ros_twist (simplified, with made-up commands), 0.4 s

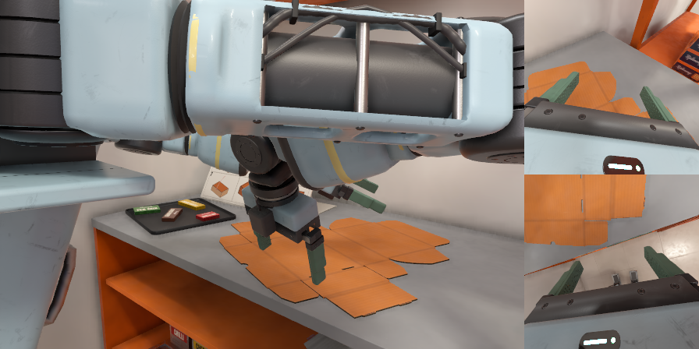R 404 -143 106, 36 13 -92, -4 -99 -15, 110. L 716 -99 139, 60 -67 -44, -78 -62 -10, 110. Base. Camera -49 -559 361, 67 71 -20, 73 -69 -1

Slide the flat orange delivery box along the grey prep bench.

right_twist: {linear: {x: 0.000, y: 0.000, z: 0.000}, angular: {x: 0.00, y: 0.00, z: 0.00}}
right_gripper: {position: 0.110}
left_twist: {linear: {x: -0.031, y: 0.105, z: -0.073}, angular: {x: 0.37, y: 0.87, z: 0.36}}
left_gripper: {position: 0.110}
cmd_vel: {linear: {x: 0.000, y: 0.000}, angular: {z: 0.000}}
